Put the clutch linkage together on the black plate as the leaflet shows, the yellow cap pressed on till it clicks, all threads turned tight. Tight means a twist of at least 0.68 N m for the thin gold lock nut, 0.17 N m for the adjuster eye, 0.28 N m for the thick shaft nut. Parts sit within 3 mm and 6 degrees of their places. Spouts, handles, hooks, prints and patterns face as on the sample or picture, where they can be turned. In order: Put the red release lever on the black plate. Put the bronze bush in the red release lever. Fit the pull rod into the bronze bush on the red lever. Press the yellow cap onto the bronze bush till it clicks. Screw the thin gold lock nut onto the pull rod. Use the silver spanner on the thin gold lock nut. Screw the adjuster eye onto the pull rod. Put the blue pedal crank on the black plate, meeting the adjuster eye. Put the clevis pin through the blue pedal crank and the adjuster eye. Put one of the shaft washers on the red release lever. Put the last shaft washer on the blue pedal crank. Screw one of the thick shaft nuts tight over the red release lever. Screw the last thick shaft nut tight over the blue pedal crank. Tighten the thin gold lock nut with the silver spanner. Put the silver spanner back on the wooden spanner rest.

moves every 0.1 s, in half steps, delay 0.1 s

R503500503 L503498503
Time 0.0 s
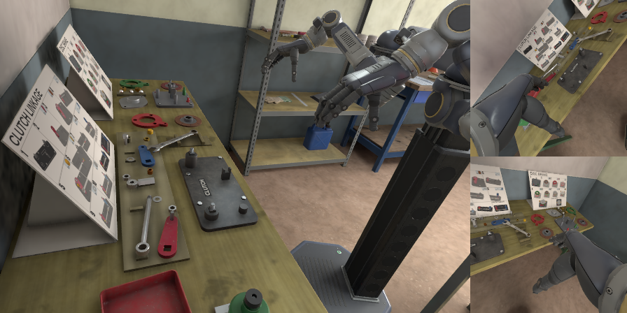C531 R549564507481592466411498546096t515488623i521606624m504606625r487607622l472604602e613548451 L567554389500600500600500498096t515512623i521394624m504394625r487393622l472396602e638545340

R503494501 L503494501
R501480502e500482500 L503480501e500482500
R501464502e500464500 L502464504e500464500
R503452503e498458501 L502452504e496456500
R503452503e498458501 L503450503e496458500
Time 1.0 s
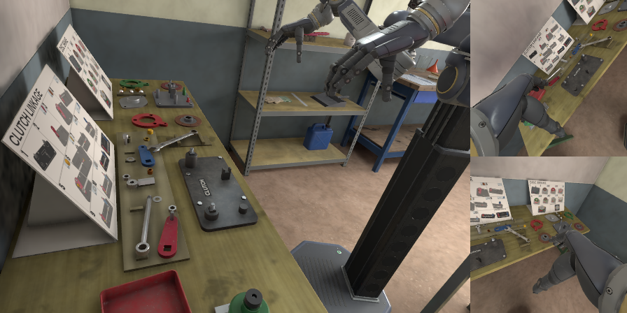C531 R549546507481592466411498546096t515488623i521606624m504606625r487607622l472604602e613530451 L567536388500600500600500498096t515512623i521394624m504394625r487393622l472396602e638528340

hold
hold
L501498502
R502498504
hold
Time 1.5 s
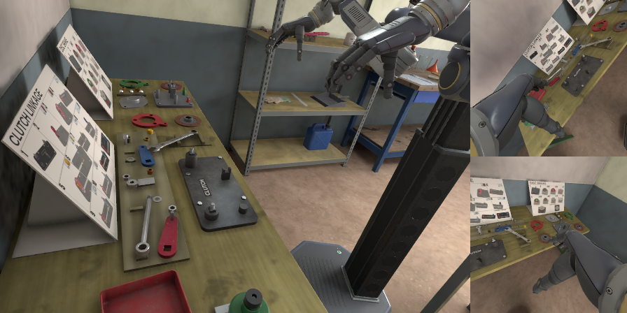C531 R549546507481592466411498546096t515488623i521606624m504606625r487607622l472604602e613529451 L567536388500600500600500498096t515512623i521394624m504394625r487393622l472396602e638527340

B505498506
B515493517
B527488530
B537485541
R490504506 B545482550
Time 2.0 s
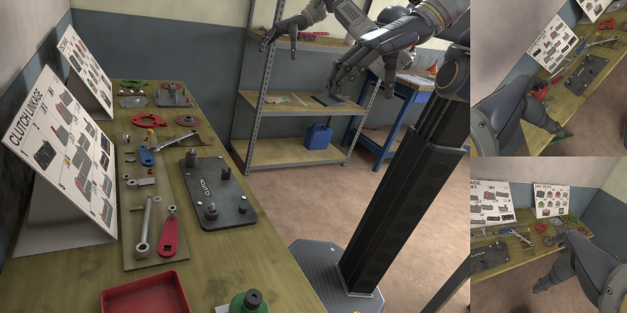C531 R536546502484592465408498538096t515488623i521606624m504606625r487607622l472604602e603529452 L565535385500600500600500506096t515512623i521394624m504394625r487393622l472396602e638527343

B551480556
B554479559
B553480559
B549481556
B544483550
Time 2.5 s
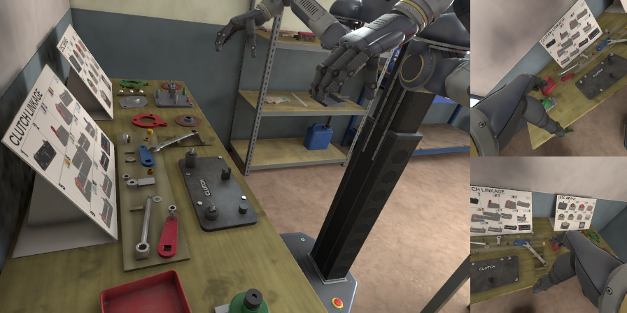C531 R501546484492592462401499517096t515488623i521606624m504606625r487607622l472604602e580529449 L554536376500600500596500528096t515512623i521394624m504394625r487393622l472396602e638527350

B536485541
B526489530
B515493517
hold
hold
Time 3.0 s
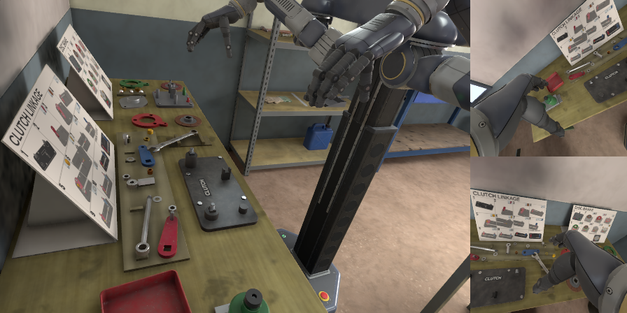C531 R488546473496592462400499507096t515488623i521606624m504606625r487607622l472604602e570529447 L551536371500600500593500537096t515512623i521394624m504394625r487393622l472396602e637527354

hold
hold
hold
hold
hold
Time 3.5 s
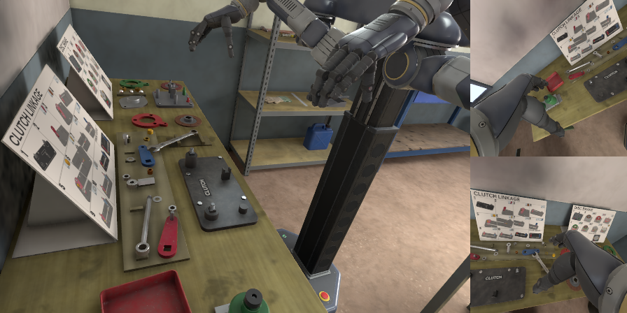C531 R489546473496592462400499507096t515488623i521606624m504606625r487607622l472604602e569529447 L552536371500600500593500537096t515512623i521394624m504394625r487393622l472396602e636527354

hold
hold
hold
hold
R495498504501500502500
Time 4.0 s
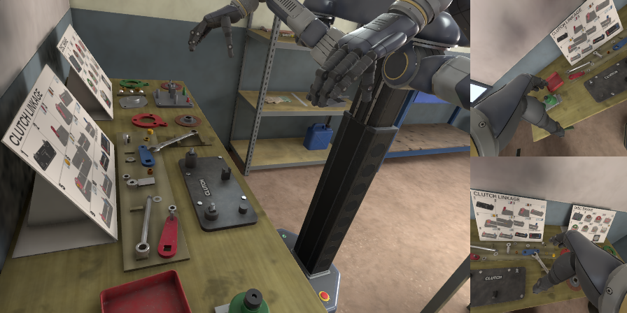C531 R489546473496592462400498507096t515488623i521606624m504606625r487607622l472604602e570529447 L552536371500600500593500537096t515512623i521394624m504394625r487393622l472396602e637527354

R491492504500498504500e489508500
R486486502499496509500e483516501
R481480501500496515500e480522504
R475474502501494519500e476526504
R470468501503492523500e468530507
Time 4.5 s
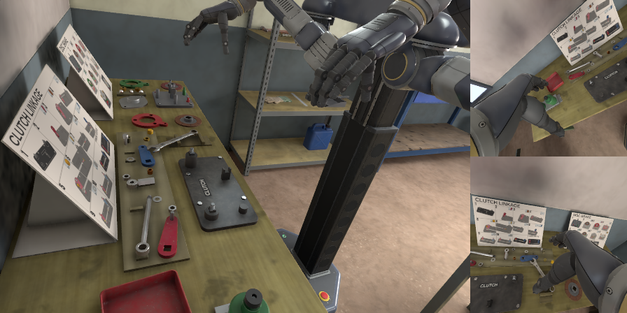C531 R484541473487592462401488504096t515488623i521606624m504606625r487607622l472604602e565534447 L552536371500600500593500537096t515512623i521394624m504394625r487393622l472396602e636527354

R466466501504488524500e458538509
R465462499507486527500e450542516
R464462497508484531500e450546520
R465464495511480532500e449550523
R468466491516476533500e444554532
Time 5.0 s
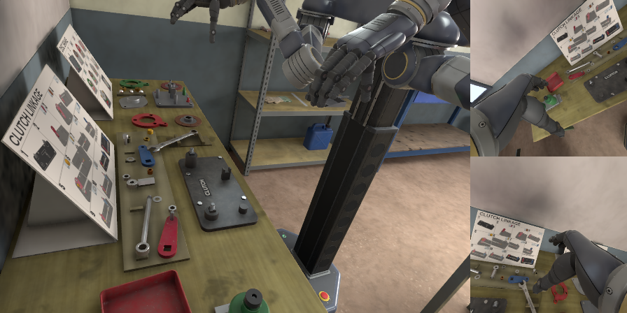C531 R473532471468588466408462488096t515488623i521606624m504606625r487607622l472604602e551545452 L552536371500600500593500537096t515512623i521394624m504394625r487393622l472396602e637527354

R472472485517472532500e442558539
R478482483519470531500e445562546
R481494480523466530500e447564554
R486508477526462526500e450564562
R491524478526462522500e455564570
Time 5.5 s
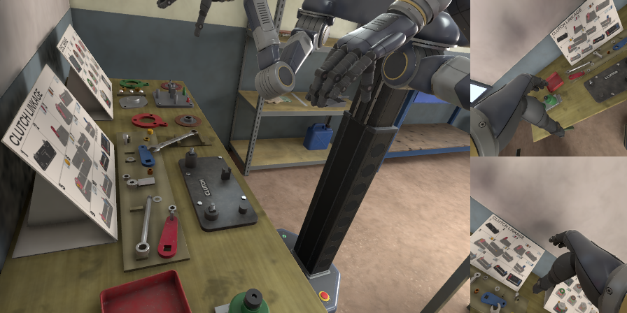C531 R466528466454584472428446456096t515488623i521606624m504606625r487607622l472604602e539558462 L552536371500600500593500537096t515512623i521394624m504394625r487393622l472396602e637527354

R496542480526460515500e463566578
R502560484525458509500e470564586
R508574493523456504500e479564591
R507584508522460500500e486562597
R498586527520470501500e493556598
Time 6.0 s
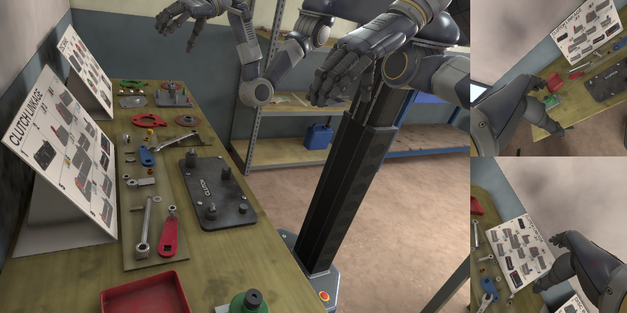C531 R466546462457587475461457419096t515488623i521606624m504606625r487607622l472604602e529579489 L552536371500600500593500537096t515512623i521394624m504394625r487393622l472396602e637527354

R491584542517478499500e502548594
R494582548514482497500e511540591
R499584550510484494500e520536585
R507584549507486491500e527534577
R514582544502486488500e535532570
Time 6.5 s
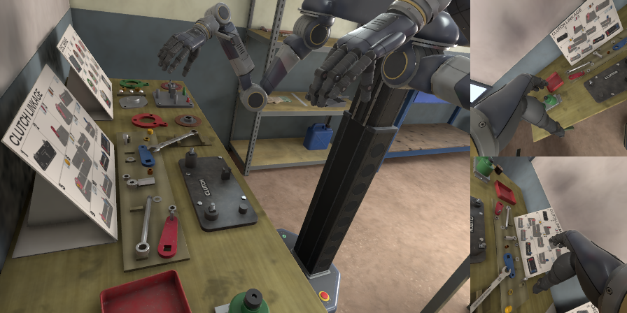C531 R466570475464591480474469408096t515488623i521606624m504606625r487607622l472604602e533591513 L552536371500600500593500537096t515512623i521394624m504394625r487393622l472396602e637527354

R520576539497488488500e540528559
R525570535495490487500e544524549
R527564530492492486500e545520542
R530556525488492487500e546516533
R530550520487494488500e543514526
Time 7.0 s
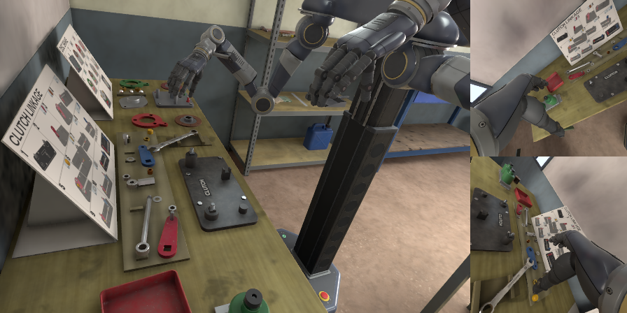C531 R473589483478593471480466408096t515488623i521606624m504606625r487607622l472604602e545597526 L552536371500600500593500537096t515512623i521394624m504394625r487393622l472396602e637527354

R528542516487496490500e540512518
R527534513487496490500e536510513
R523526508486498493500e532508509
R519520505487498495500e526506506
R517516504490498496500e521506504
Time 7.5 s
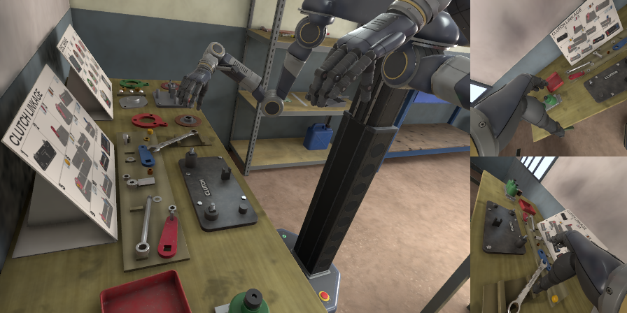C531 R480598485486590459479457412096t515488623i521606624m504606625r487607622l472604602e555600530 L552536371500600500593500537096t515512623i521394624m504394625r487393622l472396602e637527354

R515512505491500495500e516504502
R512506502494500496500e512502502
R507502501
hold
R501500502
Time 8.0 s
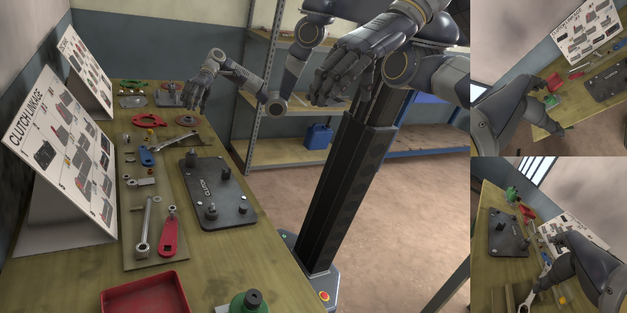C531 R482599485489588455478453414096t515488623i521606624m504606625r487607622l472604602e558601530 L552536371500600500593500537096t515512623i521394624m504394625r487393622l472396602e637527354

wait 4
R502498504
R502498506
hold
hold
hold
L501498502
L498498501501502502500
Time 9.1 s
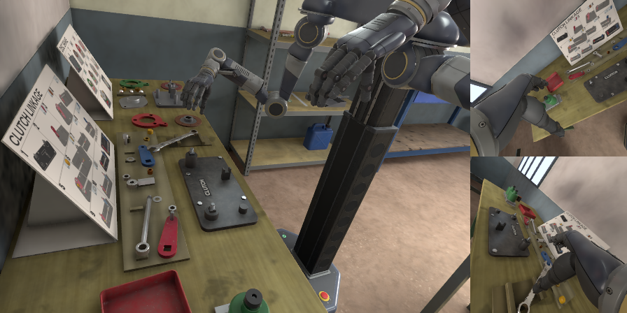C531 R482599485488589455478453414096t515488623i521606624m504606625r487607622l472604602e558601530 L552536371500600500593500537096t515512623i521394624m504394625r487393622l472396602e637527354

L495496498500508504500e488514498
L491494493500514506500e483528496
L487494488501520508500e474542495
L482494483500524511500e468554496
L479500480499528513500e465564499
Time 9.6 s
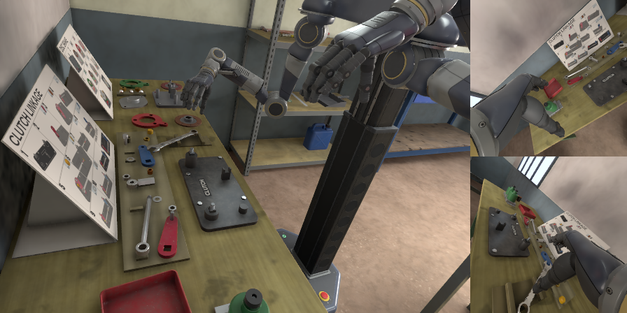C531 R482599485488589455478453414096t515488623i521606624m504606625r487607622l472604602e558601530 L548534368494600501597506523096t515512623i521394624m504394625r487393622l472396602e632536353

R503500501 L477506475500530515500e460574503
L475512471501532517500e454582510
L472524468501534519500e451586518
L471540466501532519500e451588529
L470554469499532520500e451590538
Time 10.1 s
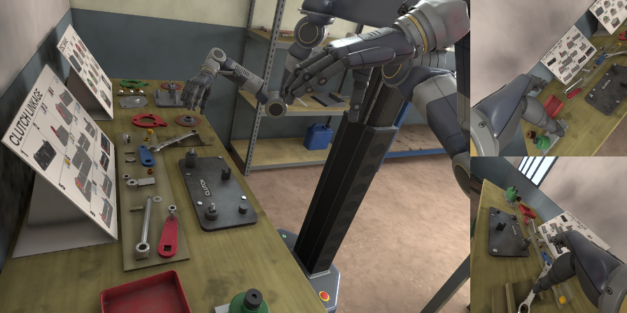C531 R482599485488589455478453414096t515488623i521606624m504606625r487607622l472604602e558601530 L541539361480598506598520496096t515512623i521394624m504394625r487393622l472396602e622554355

L470570474499532518500e452588546
L470586480501530517500e455584553
L471596488501528517500e460578560
L473604498500526515500e466570566
L478610509501524513500e472562568
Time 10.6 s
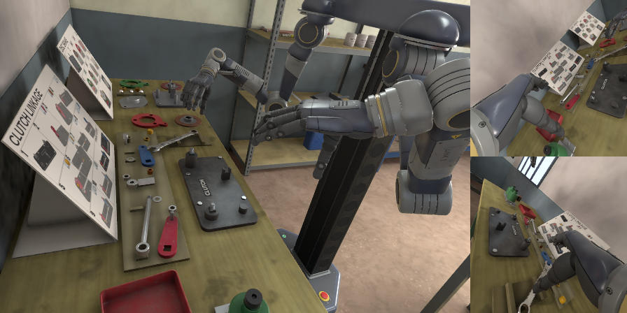C531 R482599485488589455478454414096t515488623i521606624m504606625r487607622l472604602e558601530 L531564355466593516587537467096t515512623i521394624m504394625r487393622l472396602e608581372

L482610520502522510500e477554566
L487606527502520510500e485546563
L491596530501518508500e490536556
L495582530500516506500e494528548
L499566529500512506500e496520538
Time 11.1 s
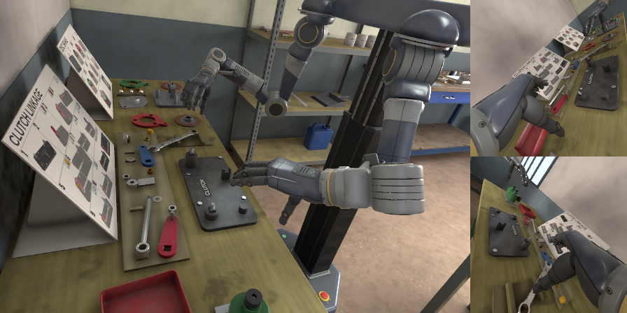C531 R482599485488589455478453414096t515488623i521606624m504606625r487607622l472604602e558601530 L527590361462589524577545454096t515512623i521394624m504394625r487393622l472396602e604592386

L501548523500508504500e499514529
L502528514501504502500e499508518
L501510508
hold
hold
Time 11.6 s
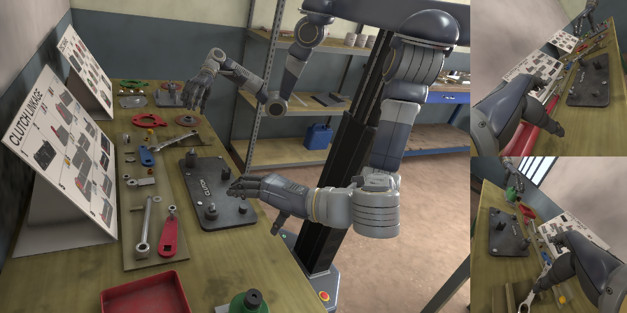C531 R482599485488589455478453414096t515488623i521606624m504606625r487607622l472604602e558601530 L527600365461588527573547450096t515512623i521394624m504394625r487393622l472396602e604595393

hold
hold
L503498501
L503496501
hold
L503498501
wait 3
Li499500500m500510500r500504501
Li497500500m500534493r500524499l501512505
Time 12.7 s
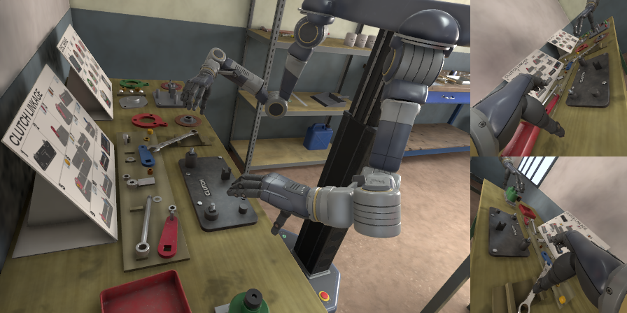C531 R482599485488589455478453414096t515488623i521606624m504606625r487607622l472604602e558601530 L527599365461588527573547450096t515512623i521394624m504395625r488394622l472396602e604595393

Li495500500m501555471r501558481l504543504
Li495500500m502550457r502561455l507563481
Lm502529460r503540449l506551455
Lm501509478l503524457
Lm500502492
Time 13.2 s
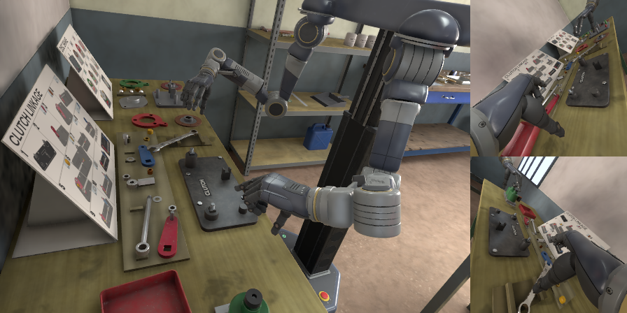C531 R482599485488589455478453414096t515488623i521606624m504606625r487607622l472604602e558601530 L527599365461588527573547450072t515512623i515395624m506456580r490460572l479462569e604595393

Lm500500495l500500494
Lr500500496l500500496
hold
L499500503t500495502i500511502
L493504503499498498500t500488501i500517498
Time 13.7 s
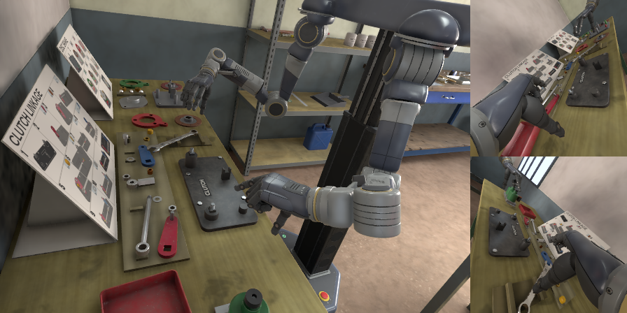C531 R482599485488589455478453414096t515488623i521606624m504606625r487607622l472604602e558601530 L527599365461588527573547450070t515512623i515397624m506456575r490460566l478461560e604595393

L484508504500494494500t500489501i500516497
L470514506498488490500t500489499i500512489
L455520506497482486500t500491495i501512485
L445524508496478484500t500488488i501510487
L438524508495476483500t500488484i500503493
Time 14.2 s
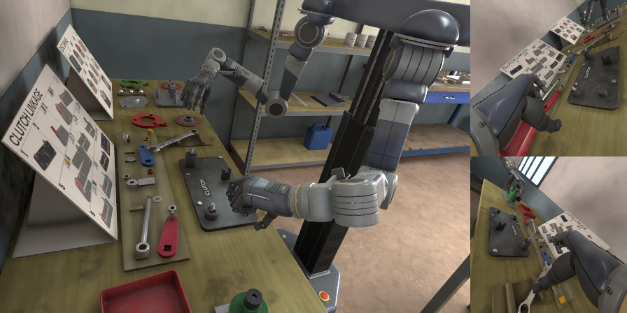C531 R482599485488589455478453414096t515488623i521606624m504606625r487607622l472604602e558601530 L517604366468592521583538460038t516493620i516423610m506456575r490460566l478461560e601595394

L437524509495476483500t501490487i500502498
L437524509495476483500t500495498i501505499m500500499l501499499
L437524509496474484500t499502502i500501500l501500500
L436522507494474485500t499499499i500502499
L438524506493476483500t501492495i501506498m500500498r500499498l500500498
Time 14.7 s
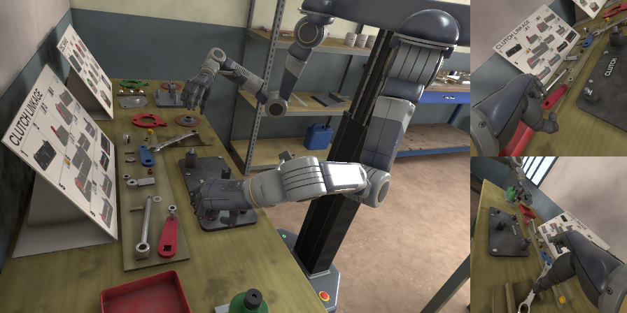C531 R482599485488589455478453414096t515488623i521606624m504606625r487607622l472604602e558601530 L499612368480597511596521480030t515485611i516425608m506456574r490460566l479461560e594594393

L440528507493476483500t501497496i500499500m500501500r500499500l500500499
L444532506493474483500t500502500l500499500
L450536505494476485500t500503500r500500501l500500501
L461540505493478488500m500500501
L472538505494480490500
